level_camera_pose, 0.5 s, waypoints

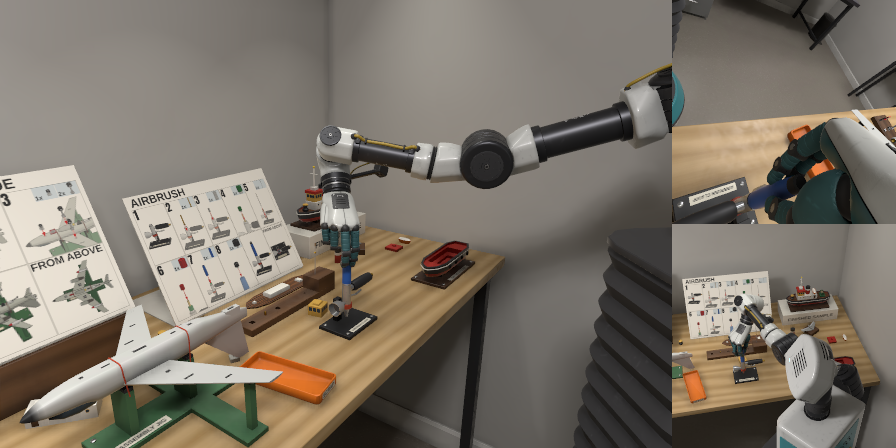R 24 381 940, -1 100 -1, 13 -1 -99, 8, tips 16 35 124, 24 57 125, 6 59 126, -10 43 56, -22 42 51. Base. Camera 538, 0 31 95, 100 0 0
R506595485499600499513499401008t500500500i500500500m500500500r500500500l500500500 B500500500

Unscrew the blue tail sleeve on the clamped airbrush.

R506595485500600500513500401000t500502500i500499500m500499500
